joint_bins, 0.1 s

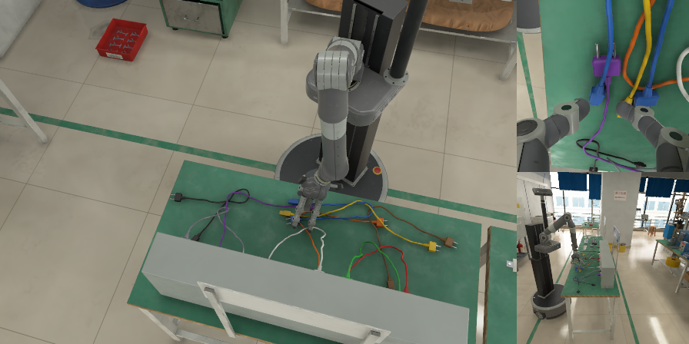R joints -23 43 10 133 -99 33 73, 426 109 839, 23 -30 -93, 80 60 1, 33, tips 0 -29 176, 30 125 157, 0 27 178, -30 120 161. Torso joints 843. Base. Camera 1091 554 2471, -35 -35 -87, -64 77 -5

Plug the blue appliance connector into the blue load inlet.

128 129 128 128 128 128 128 55 128 128 128 128 128 128 128 128 128 128 128 128 128 128 128 128
